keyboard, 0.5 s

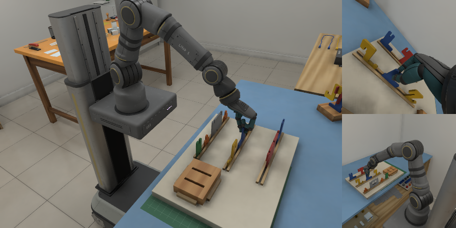R 212 506 630, 0 100 0, 84 0 -54, 0, tips 13 33 105, 14 46 106, 5 37 58. Base. Camera 586, -3 56 83, 100 5 0

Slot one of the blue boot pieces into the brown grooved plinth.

> r28 w1 middle 0 1 -2
